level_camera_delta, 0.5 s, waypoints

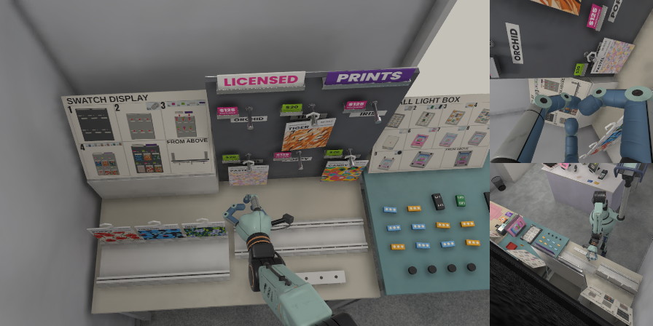R 7 1075 388, -18 38 91, -28 86 -42, 16, tips 0 9 133, 17 10 108, -16 10 107. Base. Camera 1425, 0 91 41, 100 0 0

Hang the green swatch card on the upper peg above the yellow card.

R411626482492498508499t500499501i500501500m500500500 B500500500
